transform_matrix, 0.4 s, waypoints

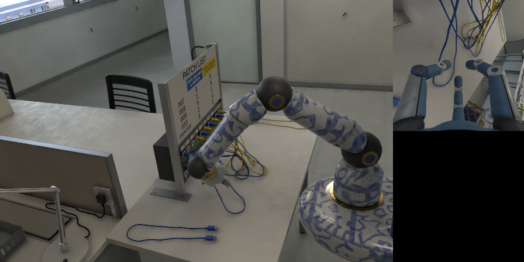R 526 9 140, 6 -73 -68, -85 -40 35, 34, tips 0 -25 147, 21 12 146, -22 12 146. Base. Camera 69 1019 938, 41 -78 -47, -91 -41 -12
matrix: 0.529 -0.846 0.064 0.526 -0.551 -0.400 -0.732 0.009 0.645 0.352 -0.678 0.140; gripper: 0.034; thumb: 0.000 -0.025 0.147; index: 0.021 0.012 0.146; middle: -0.022 0.012 0.146
base: 0.000 0.000 0.000

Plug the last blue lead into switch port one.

matrix: 0.174 -0.935 -0.308 0.514 -0.771 0.065 -0.634 0.036 0.613 0.348 -0.710 0.120; thumb: 0.000 -0.025 0.146; index: 0.022 0.013 0.147; middle: -0.022 0.012 0.147
base: 0.000 0.000 0.001
